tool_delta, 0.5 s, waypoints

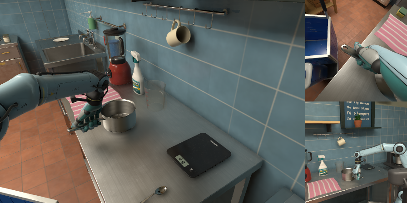R -298 574 682, 12 89 -44, -64 41 65, 0, tips 64 119 93, 27 65 104, 6 57 88, -15 59 83, -35 64 96. Camera 623, -2 51 86, 100 4 0

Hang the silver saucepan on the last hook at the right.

R505491480500500500500t500500500i500498498m500500497r500500498l500498498
